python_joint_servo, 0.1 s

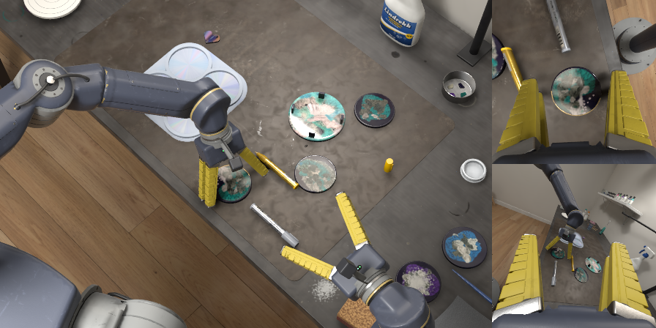R joints -10 28 42 116 -97 99 -107, 403 -400 275, 56 82 -7, 79 -51 34, 110. L joints 77 -11 -122 50 -68 62 -101, 557 -198 11, -27 -33 -91, -77 64 0, 110. Camera -208 -490 1634, 45 16 -88, 29 -96 -2
right.servo_j([-0.181, 0.482, 0.726, 2.030, -1.692, 1.724, -1.864])
right.gripper.move(0.110)
left.servo_j([1.344, -0.190, -2.135, 0.878, -1.183, 1.080, -1.764])
left.gripper.move(0.110)

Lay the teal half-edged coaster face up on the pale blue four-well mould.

left.servo_j([1.344, -0.191, -2.135, 0.875, -1.184, 1.081, -1.765])
left.gripper.move(0.083)
